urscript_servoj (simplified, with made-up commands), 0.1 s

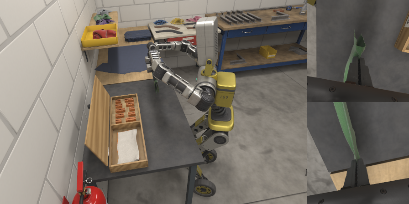R joints 101 50 -91 84 97 -98 -79, 498 -290 964, -1 1 -100, 92 40 0, 2. L joints 114 -14 -105 58 -60 86 1, 436 -131 980, 0 0 -100, 92 39 0, 2. Torso joints 337. Base. Camera 59 1130 1793, 24 -75 -62, -96 -26 -5
right: servoj([1.7564, 0.8689, -1.5813, 1.4676, 1.6848, -1.7145, -1.3712])
right: rq_move(250)
left: servoj([1.9815, -0.2472, -1.8255, 1.0139, -1.0481, 1.4962, 0.0203])
left: rq_move(250)
set_torso([0.337])
set_base([0.000, 0.000, 0.0000])

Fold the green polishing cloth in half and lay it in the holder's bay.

right: servoj([1.7820, 0.8329, -1.5631, 1.4350, 1.6913, -1.7404, -1.3643])
right: rq_move(254)
left: servoj([2.0328, -0.1984, -1.8268, 1.0568, -1.0508, 1.5129, 0.0118])
left: rq_move(248)
set_torso([0.342])
